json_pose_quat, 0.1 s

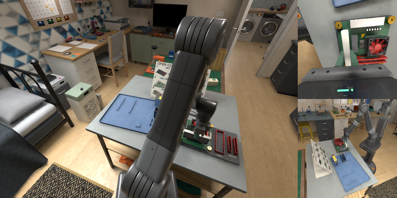R 351 -286 91, 0 0 -100, 91 -41 0, 18. Base. Camera -85 -4 744, 76 -2 -65, -3 -100 0
{"arm": {"position": [0.351, -0.286, 0.091], "rotation": [0.002, 0.840, 0.542, 0.000], "gripper": 0.018}, "base": [0.000, 0.000, 0.000]}

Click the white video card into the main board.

{"arm": {"position": [0.351, -0.286, 0.088], "rotation": [0.001, 0.841, 0.542, 0.000], "gripper": 0.000}}
